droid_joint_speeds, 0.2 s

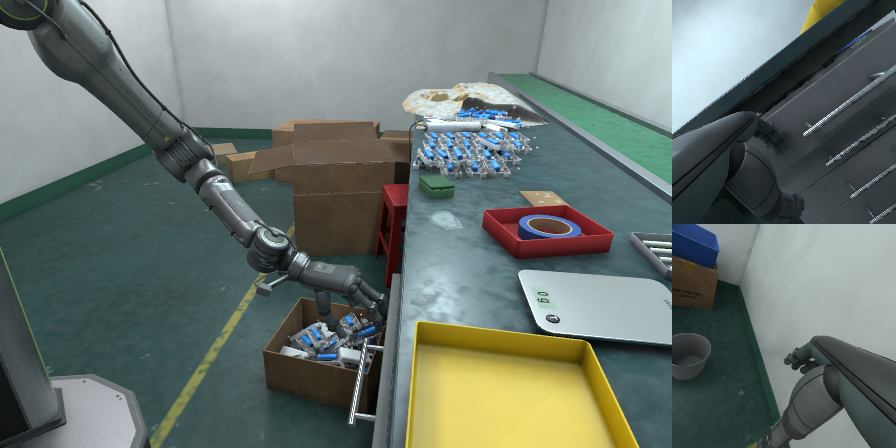R joints 36 15 100 11 -98 12, 728 -265 883, 0 0 -100, 100 0 0, 114, tips 18 -13 147, 25 124 148, 5 125 149, -15 125 145, -33 123 122. L joints -21 36 86 -39 -28 90, 400 690 584, 35 28 -89, -69 -57 -45, 70, tips 18 -11 148, 28 -99 149, 7 -100 149, -12 -48 78, -25 -46 71. Torso joints 691. Camera 969 246 1143, -75 51 -41, 57 82 -1

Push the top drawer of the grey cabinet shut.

[0.00, 0.00, 0.01, 0.00, 0.00, 0.00, 0.00, 0.000, 0.000, 0.000, 0.000, 0.000, 0.000, 0.000, 0.000, 0.000, 0.000, 0.000, 0.000, 0.000, 0.000, 0.000, 0.18, 0.08, -0.25, 0.06, 0.11, 0.01, 0.36, 0.000, 0.000, 0.000, 0.000, 0.000, 0.000, 0.000, 0.000, 0.000, 0.000, 0.000, 0.000, 0.000, 0.000, 0.000, 0.000]
